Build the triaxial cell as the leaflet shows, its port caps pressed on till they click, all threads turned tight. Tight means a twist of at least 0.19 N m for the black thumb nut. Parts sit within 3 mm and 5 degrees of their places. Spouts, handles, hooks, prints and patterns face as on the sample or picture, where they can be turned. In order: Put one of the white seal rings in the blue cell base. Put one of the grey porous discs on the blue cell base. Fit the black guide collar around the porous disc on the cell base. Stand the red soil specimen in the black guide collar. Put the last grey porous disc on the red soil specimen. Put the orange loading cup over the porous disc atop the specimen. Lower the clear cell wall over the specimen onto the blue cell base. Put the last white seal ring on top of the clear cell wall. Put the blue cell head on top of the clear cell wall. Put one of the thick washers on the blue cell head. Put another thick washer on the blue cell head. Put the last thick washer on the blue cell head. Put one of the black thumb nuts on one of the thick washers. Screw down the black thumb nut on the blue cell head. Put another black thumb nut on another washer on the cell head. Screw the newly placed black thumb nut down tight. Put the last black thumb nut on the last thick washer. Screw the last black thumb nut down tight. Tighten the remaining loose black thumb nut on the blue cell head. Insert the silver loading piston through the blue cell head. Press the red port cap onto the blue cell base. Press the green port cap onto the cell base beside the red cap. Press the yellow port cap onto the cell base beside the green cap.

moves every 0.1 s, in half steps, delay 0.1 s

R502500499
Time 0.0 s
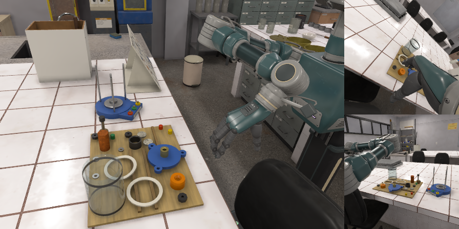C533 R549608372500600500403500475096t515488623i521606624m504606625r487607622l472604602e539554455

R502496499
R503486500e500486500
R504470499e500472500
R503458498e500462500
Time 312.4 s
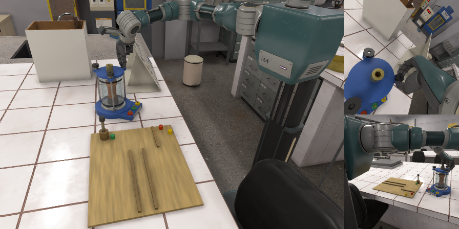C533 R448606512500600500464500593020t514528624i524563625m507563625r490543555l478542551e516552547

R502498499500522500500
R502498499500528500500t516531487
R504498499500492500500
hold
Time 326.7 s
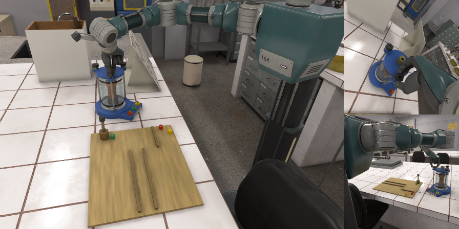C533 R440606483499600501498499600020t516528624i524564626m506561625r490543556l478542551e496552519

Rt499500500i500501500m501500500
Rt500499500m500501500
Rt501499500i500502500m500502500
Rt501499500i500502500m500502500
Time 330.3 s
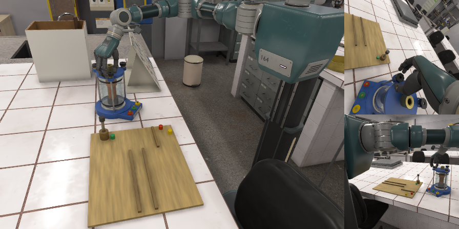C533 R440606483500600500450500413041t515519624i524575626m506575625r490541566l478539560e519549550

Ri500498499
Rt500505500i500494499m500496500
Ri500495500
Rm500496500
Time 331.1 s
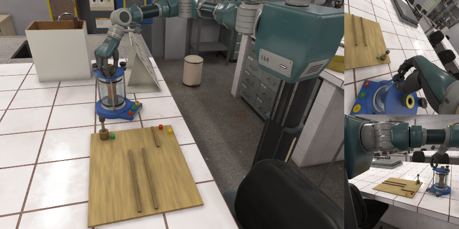C533 R440606483500600500450500413026t515525624i524566625m506568625r490541566l478539560e519549550

Rt500504500i500495500m500500501
Rt500501500i500499500m500499500
Rt501513496i499494498m500494497r500500498l501500498
Rt502524492i498489496m499488495r500500497
Rt503530488i497485494m499485493l501500497
Rt503528489m499486494r500500497
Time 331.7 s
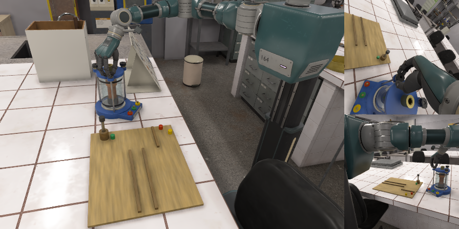C533 R440606483500600500450500413020t515529624i524563625m506566625r490541564l479539558e519549550

Rt503529489i498485495m500485494r500500497l501500497
Ri498485495
Rr500500497l500501498
Rl500500498
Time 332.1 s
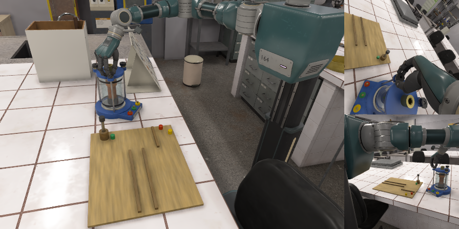C533 R440606483500600500450500413020t516529624i524563625m507565625r490540560l479539555e519549550

hold
Rr500501497l500501498
R502496499
hold
hold
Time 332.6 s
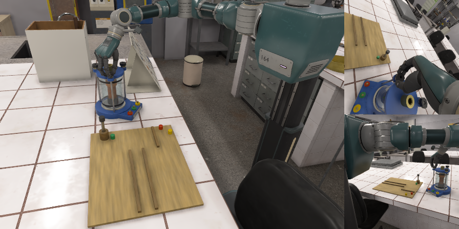C533 R440606483500600500450500413020t516529624i524563625m507565625r490541557l479540552e519549550

R502496499500512500500t502529488r499501499l500501499
R502498499500526500500
R502498499500540500500
R502498499501552502500
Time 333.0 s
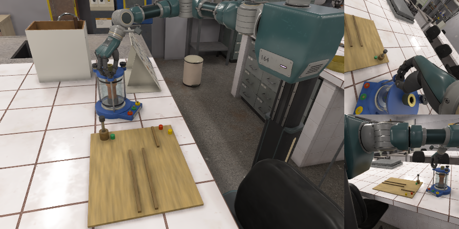C533 R440606483500600500439500421020t516529624i524563625m507565625r490542556l478541551e519549551

R502498499500558503500
R503496500498558501500
R503498500500558500500
R502498499500558500500
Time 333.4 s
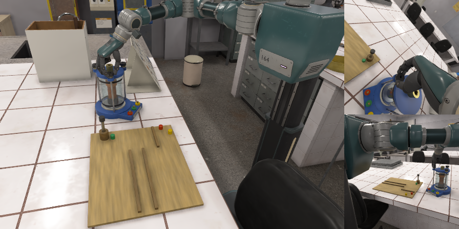C533 R440606483500600500412500453020t516530624i524563625m507565625r490542556l478541551e521549552

R503496500501558502500e486494491
R503496500501558502500
R503498500500558500500
R503496500500558500500
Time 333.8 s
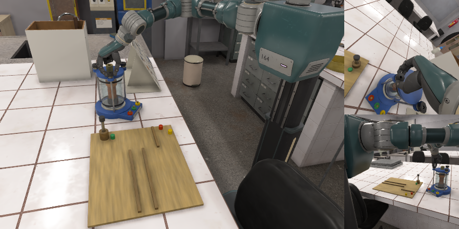C533 R440606483499600500400500494020t516530624i524563625m507565625r490542556l478541551e518548550

R503496500500558500500e468498471
R503496500500558500500
R503496500501558502500
R504496502501558502500
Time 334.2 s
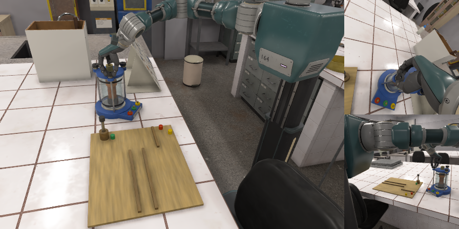C533 R440606483500600500407500537020t516529624i524563625m507565625r490542556l478541551e512548544

R504496502500556500500e467498460
R504496502500556500500
R504496502500558500500
R504496502502558499500
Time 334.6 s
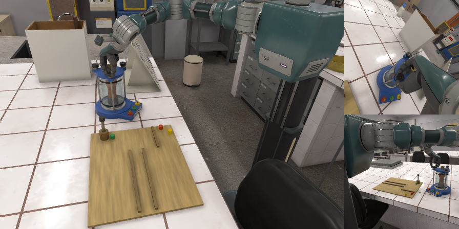C533 R439606483499600500431500572020t515529624i524563625m507566625r490542556l478541551e505549535

R504494502502558499500
R506494501500558500500e473500455
R506494501500558500500
R507494502500556500500
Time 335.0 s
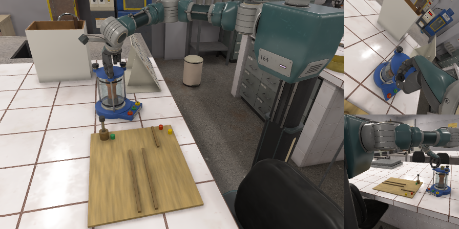C533 R439606483499600500467500595020t514529624i524562625m507566625r490542556l478541551e500550526

R507494502500546500500e482498463
R508494501500534500500e487488472
R508494501500518500500
hold
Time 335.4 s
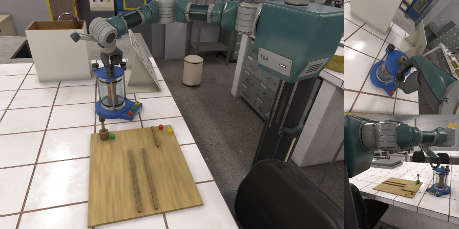C533 R439606483499600500497500600020t513529624i524562625m507566625r490542556l478541551e496549519

hold
R506498501500500500500
Rt506529488i497487495m498484493r500501499
hold
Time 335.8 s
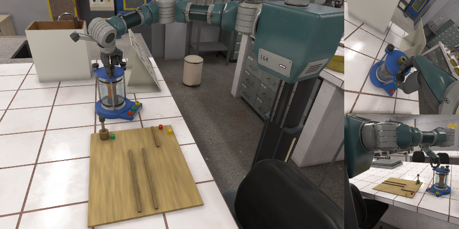C533 R439606483499600501498499600020t513529624i524562625m507566625r490542556l478541551e496549519

hold
Rt506526491i498489496m499487494
Rt502511497i499495499m500494498
Rt499500500i500501500m501500500
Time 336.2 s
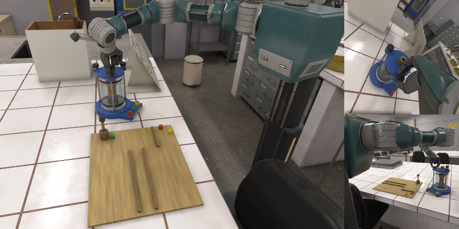C533 R439606483499600501498499600020t514529624i524562625m506565625r490543556l478541551e496549519

Rt499499500i500501500m501501500
Rt500499500i500502500m500502500
Rt500499500i500502500m500503500
Rt500497499i500505500m500505500r500500501
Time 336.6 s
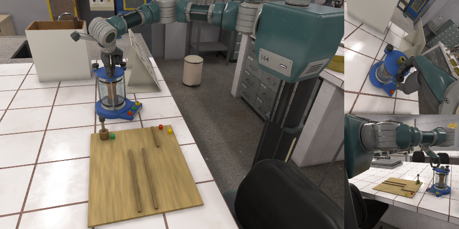C533 R439606483499600501499499600026t514525624i524564625m507567625r490543556l478541551e496549519

Rt500493500i500511500m500508500r500499502l501498503
Rt501493500i500509500m500505500r500498506l501498505
R503498498t501496500r500499504l500499504
R503498498r500499507l500500502
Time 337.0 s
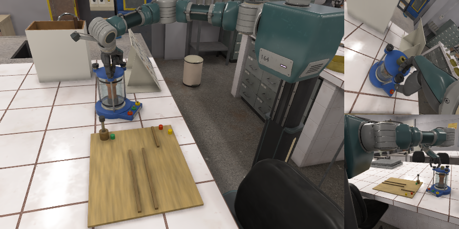C533 R439606483499600500498500600040t514519624i524574625m507574625r490541560l479539554e496549519

Rt501501500l500500502
hold
Rr500500502
R504498499500498500500l501500502
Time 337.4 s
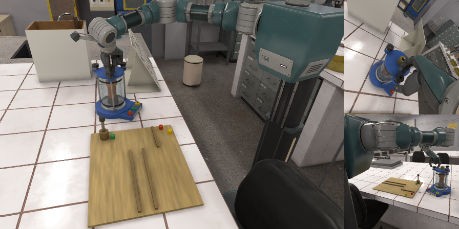C533 R439606483499600500498500600040t515519624i524575625m507574625r490540565l478539557e496549519

R504498499500484500500
R504496499500464500500
R504496499500438500500l500500501
R504498499500418500500
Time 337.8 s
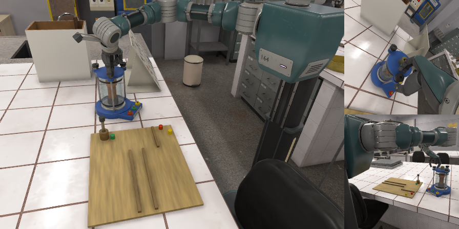C533 R439606483499600500479500598040t515519624i524575625m507574625r490540566l479539559e497548521

R506498501500408500500
R504498499500406500500e543492570
R504498499500404500500
R503500498499404498500
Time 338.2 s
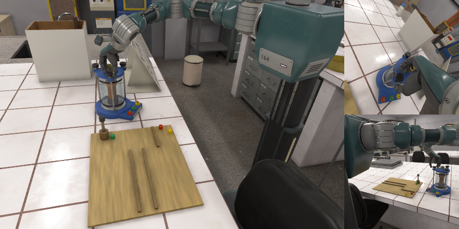C533 R440606483500600500422499562040t515519624i524575625m507574625r490540566l478539559e505547535

R503500498499404498500
R503500498500406500500
R503498500498422501500
R503496500498442501500
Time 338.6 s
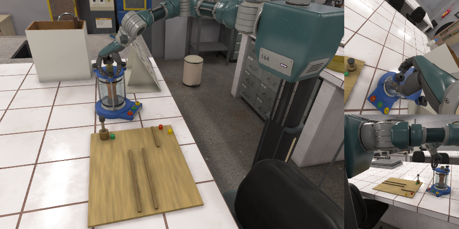C533 R440606483500600501400500496040t515519624i524575625m507574625r490540566l478539559e516547548

R500498500498466501500
R499500498
hold
hold
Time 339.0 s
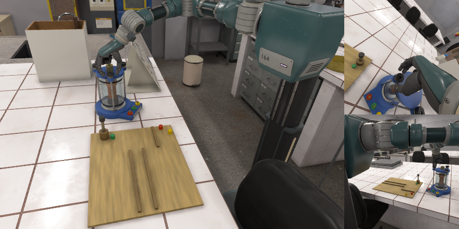C533 R439606483499600500403499475040t515519624i524575625m507574625r490540566l478539559e520548551

R503498500t500501500i500498500m500498500
Rt500505500i500495500m500495500
Rm500495500
Ri500495500m500495500
Rt500503500i500495500m500495500
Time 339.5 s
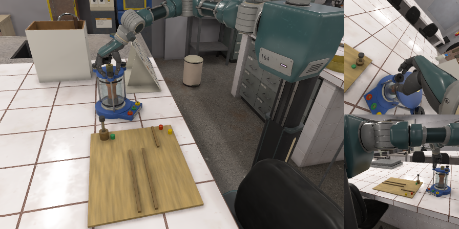C533 R439606483499600500403499476032t515523624i524571625m507570625r490540566l478539559e520548551

Rt500503500i500495500m500495500
Rt500504500i500495500m500495500
Rt500499500i500495500m500495500
Ri500495500m500499500
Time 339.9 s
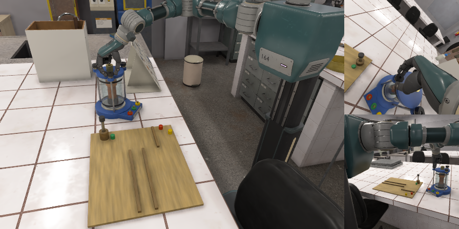C533 R439606483499600500403499476025t515525624i524565625m507565626r490540566l478539559e520548551

Rt500504499i499498499m500498499
Rt501517496i498494498m499493497r500500498l501500499
Rt502528491i498490496m499488494r500500497l501500497
Rt502523493m499489495
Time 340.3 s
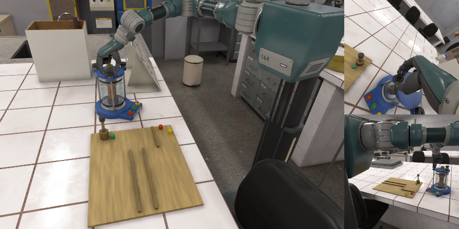C533 R439606483499600500403499476023t515525624i524562625m506563625r490540566l479539559e520548551

Rr500500497
Rr500500497l500500498
Rl500500498
Rr500500497l500501498
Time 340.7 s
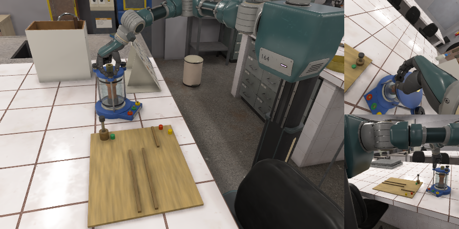C533 R439606483499600500403499476020t515527624i524562625m506563625r490540562l479539555e520548551

hold
Rt501521494r500501497l500501498
R503498500500504500500
R503498500500514500500
R503498500500526500500t501523493i498490497m500488496r500501498l500501498
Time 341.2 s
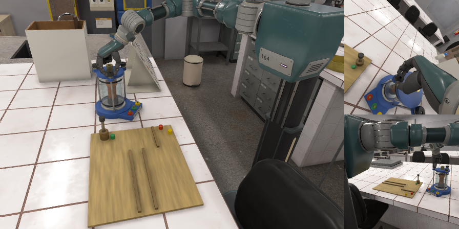C533 R439606483499600500402499478021t515527624i524562625m506563625r490541558l478541553e520548551

R503498500500540500500
R503498500501550502500t503525492i498490497m500487495
R503498500503554500500t505527491i498488496m499485493r499501499e472496476
R504498502500554500500t507530489i498487495m499483492
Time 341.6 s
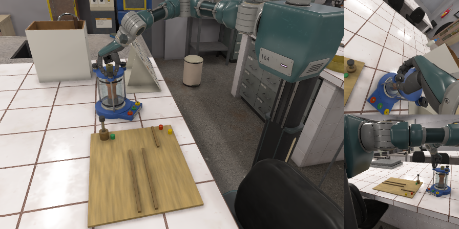C533 R439606483499600500400499509020t512527624i524561625m507564626r490542556l478542551e516548548

R504498502500554500500r500501499
R504498502500554500500
R503498500500554500500t508530489r500501500
R504496499500548500500
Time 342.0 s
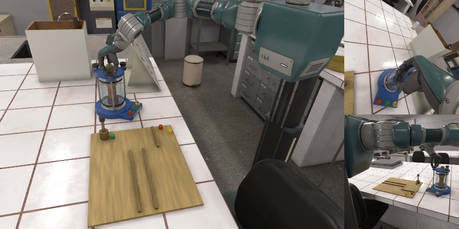C533 R439606483499600500412500547020t510527624i525560625m508564626r490543556l478542551e510548541

R506496501502534499500t512530489i497489496m497482492e477492472
R507496502502524499500
R507496502500520500500t516530489m497481491
R504498499500494500500
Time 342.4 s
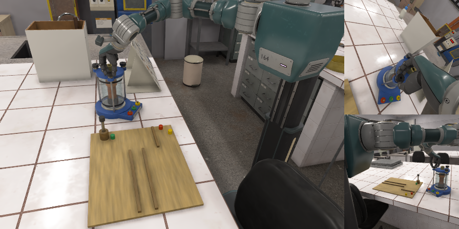C533 R439606483499600500425499567018t507529623i525559625m506565626r490543556l478542551e506547536

Rt518529488
hold
R503498500500500500500i496487495
hold
Rt510517496i497493498m500490496
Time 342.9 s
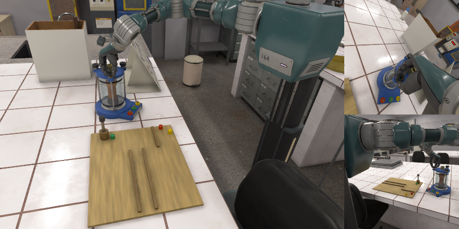C533 R439606483499600500422499563018t510529623i526560625m505564626r490543556l478542551e506547536

Rt501502500i500499500m500499500
Rt500499500i500501500m500501500
Rt500499500i500502500m500501500
Rt501499500i500503500m500502500
Rt501498500i500503500m500502500
Rt503493500i500510500m500507500r500499502l500499501
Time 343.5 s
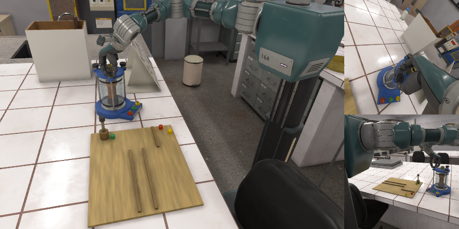C533 R439606483499600500422499563024t508526624i526563625m505566626r490543556l478542551e506547536

Rt505490500i499514499m500508499r500500504l501498506
Rt505494500i498510500m501506499r500499504l500499504
Ri498504500r500498506l500499503
Rt502501501r500498505l500500502
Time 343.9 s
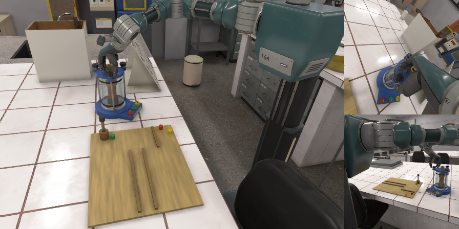C533 R439606483499600500422499563042t513518624i525575625m506574625r490542560l478540555e506547536

Rr500500503
Rr500500502
Rr500500502l500500502
hold
hold
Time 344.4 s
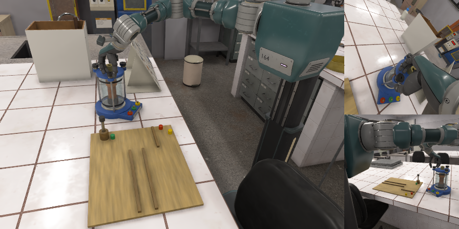C533 R439606483499600500422499563041t515519625i524575625m506575625r490541566l478540558e506547536

Rl501500501
hold
R503486498
R504464495l500499501
R502452483500498500500t500504499i500496500m500496500
R503460465500494500500t500508499i499497500m500497500
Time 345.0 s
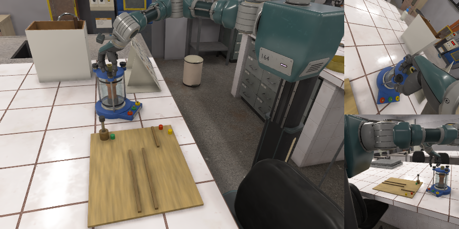C533 R439602482499600500422499563041t515519625i524575625m506575625r490541566l479539559e506546536

R502482443500492500500t500502500i500499500m500499500
R501512422500490500500t500502500i500499500m500499500
R501532412500488500500t501511498i500494499m500493498r500500498l501501498
R501540409500486500500t500501500i500500501m500499500r500499500l501500500e466512435
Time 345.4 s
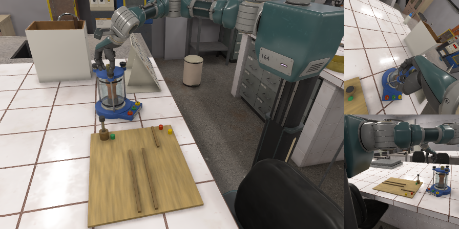C533 R439599471500600500419500559035t515523624i524573625m506572625r490541566l478539560e501546529

R502544410500486500500t500497500i500500501e469512433
R504550412500486500500r500500501l500500501e475518436
R503558425500488500500e479522438
R502568446500492500500
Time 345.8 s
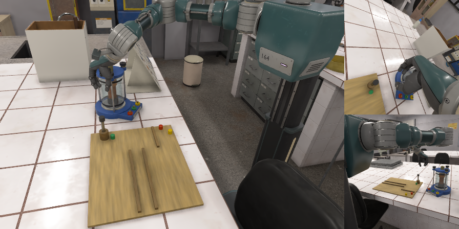C533 R439609451500600500413500550032t515524624i524571626m506571625r490540566l479539559e494549515

R503566468498496501500
R505558486
R502538496
R503516500
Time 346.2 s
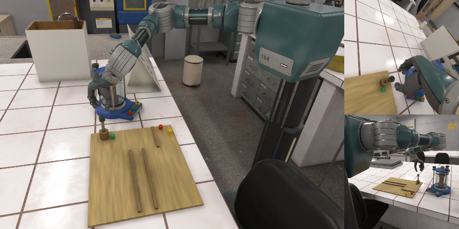C533 R439623443500600500411500546034t515522624i524571626m506571625r490540566l479539560e492555507

R503502498
hold
hold
hold
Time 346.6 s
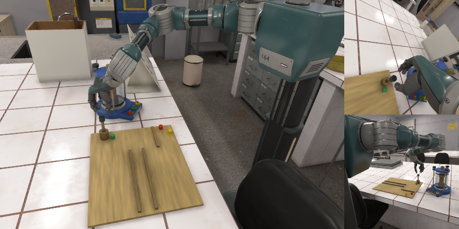C533 R439626443500600500411500547034t515522624i524571626m506571625r490540566l479539560e492556507

R502510493e499516496
R502522489
R502528489
R502524493
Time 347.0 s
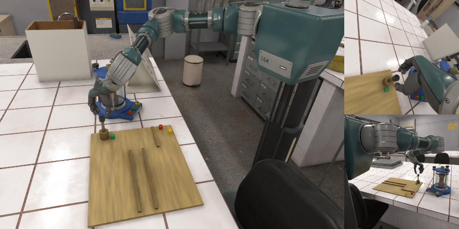C533 R438629441500600500411500546034t515522624i524571626m506571625r490540566l479539560e492559505

R504522499
R503518500
hold
R503502498
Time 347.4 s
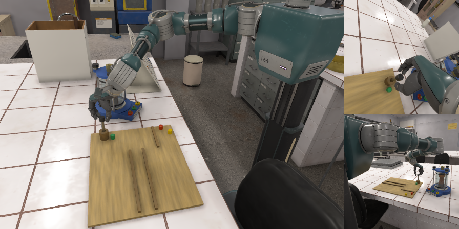C533 R438634441500600500411500546034t515522624i524571626m506571625r490540566l479539560e492561504

hold
Rt500504500i500493499m500496500
R503498500
Ri500493499m500495500
